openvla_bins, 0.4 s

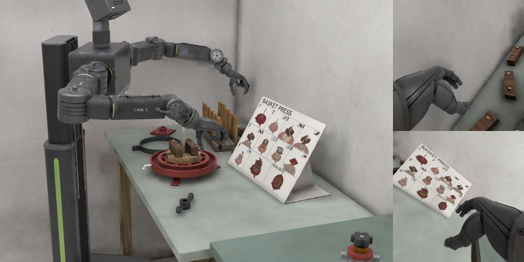R 50 42 1888, 21 87 45, 92 -33 20, 59, tips 12 4 105, 20 75 105, 6 75 106, -9 34 55, -18 33 50. L 201 -180 2755, 10 98 15, -99 9 5, 39, tips 13 -14 105, 20 -65 105, 5 -65 105, -8 -33 55, -18 -33 50. Base. Camera 847, 1 -95 -31

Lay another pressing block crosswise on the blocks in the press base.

128 128 128 128 128 128 186 128 128 128 128 128 128 128 128 128 128 128 128 128 128 128 113 167 165 128 103 134 123 128 128 128 128 128 128 128 128 128 128 128 128 128 128 128 128 128 128
